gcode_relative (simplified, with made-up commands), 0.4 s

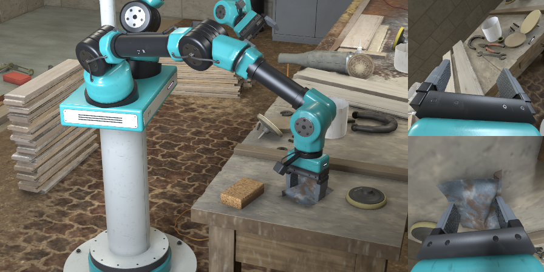R 711 -648 13, 0 0 -100, -89 45 0, 72. L 508 46 212, 77 -57 -28, -59 -49 -64, 94. Camera 778 -2198 846, -19 89 -41, 98 21 0

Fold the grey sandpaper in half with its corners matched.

T1 G91 G1 X-0.3 Y0.2 Z0.0 A-0.2 B0.1 C0.0 S94.0
